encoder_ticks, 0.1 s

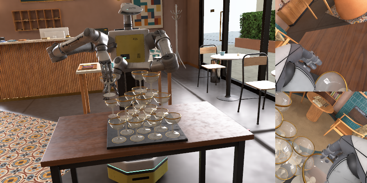R joints 66 58 -43 103 -119 84 -134, 647 -184 329, 0 0 -100, 99 11 0, 81, tips 11 7 135, 25 104 137, 7 104 136, -12 103 131. L joints 71 14 -92 125 26 -85 89, 394 -180 148, 0 0 -100, -76 65 0, 103, tips 9 9 133, 25 -111 135, 6 -111 135, -11 -111 131. Torso joints 703. Base. Camera 1973 -175 609, -96 11 -27, 13 99 -6
2801,2711,1560,3219,697,3001,521,81,11,7,135,25,104,137,7,104,136,-12,103,131,2858,2202,1001,3467,2344,1084,3065,103,9,9,133,25,-111,135,6,-111,135,-11,-111,131,703,0,0,2048

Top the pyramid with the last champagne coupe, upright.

2870,2643,1544,3141,689,3023,511,66,9,42,131,23,84,139,6,92,135,-12,103,131,2858,2203,1001,3467,2344,1084,3065,104,9,8,133,25,-111,135,6,-111,135,-11,-111,131,703,0,0,2048
